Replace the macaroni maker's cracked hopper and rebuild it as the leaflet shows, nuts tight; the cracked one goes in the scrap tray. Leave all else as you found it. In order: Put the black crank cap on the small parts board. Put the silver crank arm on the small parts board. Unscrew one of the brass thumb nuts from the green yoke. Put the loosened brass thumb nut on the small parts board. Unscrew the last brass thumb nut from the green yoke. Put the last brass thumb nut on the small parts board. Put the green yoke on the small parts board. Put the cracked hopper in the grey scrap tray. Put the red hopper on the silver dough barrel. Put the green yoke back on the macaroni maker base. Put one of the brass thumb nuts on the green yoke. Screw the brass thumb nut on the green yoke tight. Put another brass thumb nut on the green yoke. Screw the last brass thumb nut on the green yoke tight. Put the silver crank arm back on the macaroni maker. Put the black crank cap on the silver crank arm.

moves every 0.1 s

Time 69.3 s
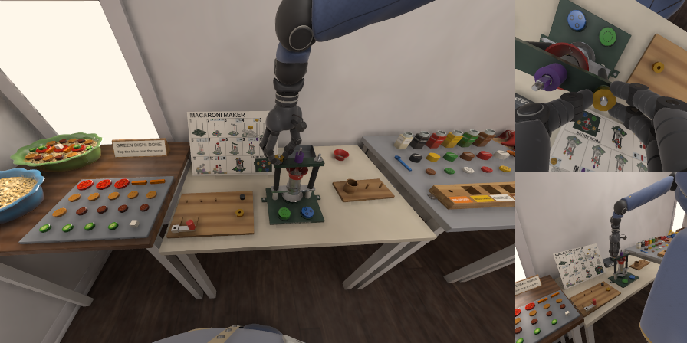C542 R519587367500600500414500450018t500480676i515520677m485520677e611462318 E508542

R497498500500452499500
R497498499501451499500
R497498499501451500500e495491494
R497498499500452500500
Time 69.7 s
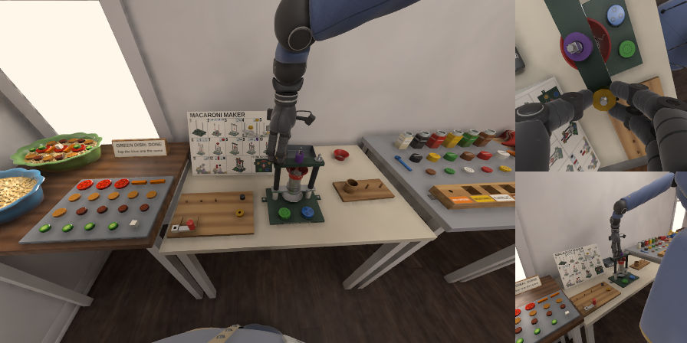C542 R519587368500600500468500405018t500480676i515520677m485520677e607458315 E508542

R497498499500452500500e493491494
R497498498501451500500
R497498498501450500500e493490493
R498498498500449500500
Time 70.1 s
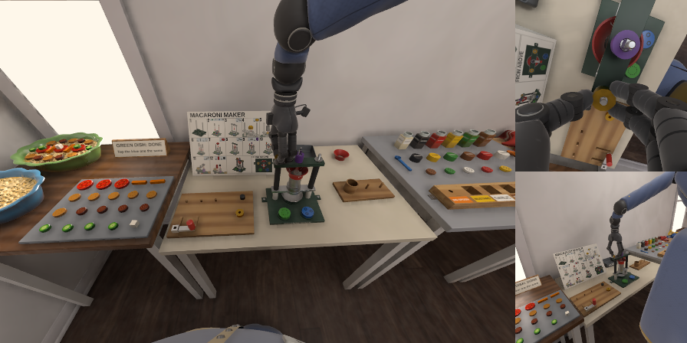C542 R518587368500600500540500408018t500480676i515520677m485520677e603453312 E508542

R498498498500449500500e491490493
R498497498501455500500t500515494i500489497m500490497
R499496498501474500500t500503499i500497499m500497499
R499496498t500499500i500501500m500501500
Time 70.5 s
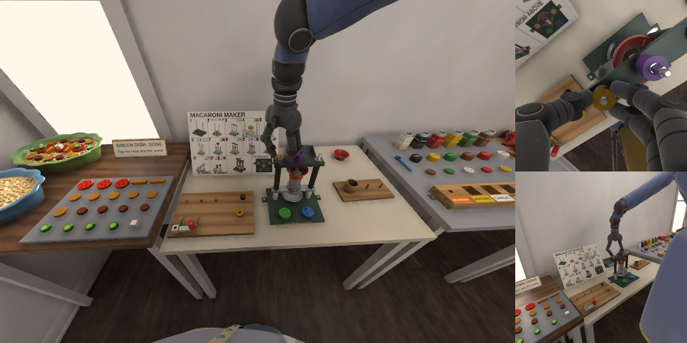C542 R518586367500600500580500440020t500478676i515521678m485521678e600449309 E508542

Rt500498500i500502500m500502500
Rt500497500i500503500m500504500
Ri500504500m500504500
Rt500498499
